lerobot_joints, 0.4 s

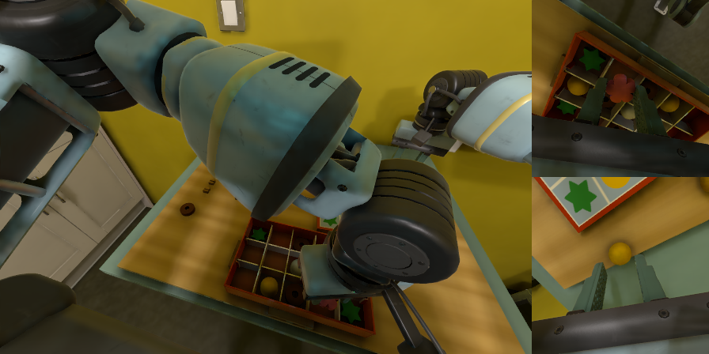R joints 127 16 -94 37 -85 92 -144, 702 -234 66, 0 0 -100, 26 97 0, 36. L joints 149 3 -103 115 111 -70 124, 329 -50 76, 0 0 -100, -31 95 0, 34. Torso joints 324. Base. Head 15 44. Camera 220 22 409, 70 19 -69, 27 -96 0
{"right_j1.pos": 127.3, "right_j2.pos": 16.1, "right_j3.pos": -94.2, "right_j4.pos": 36.9, "right_j5.pos": -84.7, "right_j6.pos": 92.0, "right_j7.pos": -144.2, "right_grip.pos": 33, "left_j1.pos": 149.2, "left_j2.pos": 2.7, "left_j3.pos": -102.5, "left_j4.pos": 114.8, "left_j5.pos": 110.9, "left_j6.pos": -70.0, "left_j7.pos": 123.7, "left_grip.pos": 31, "t1.pos": 324.0, "forward.pos": 0.0, "left.pos": 0.0, "turn_left.pos": 0.0, "pan.pos": 15.5, "tilt.pos": 43.7}

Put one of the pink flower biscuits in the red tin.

{"right_j1.pos": 126.1, "right_j2.pos": 16.7, "right_j3.pos": -94.4, "right_j4.pos": 38.0, "right_j5.pos": -85.1, "right_j6.pos": 90.7, "right_j7.pos": -143.5, "right_grip.pos": 33, "left_j1.pos": 148.3, "left_j2.pos": 2.3, "left_j3.pos": -103.5, "left_j4.pos": 114.9, "left_j5.pos": 109.6, "left_j6.pos": -69.1, "left_j7.pos": 124.2, "left_grip.pos": 30, "t1.pos": 324.0, "forward.pos": 0.1, "left.pos": -0.1, "turn_left.pos": 0.0, "pan.pos": 15.5, "tilt.pos": 43.6}
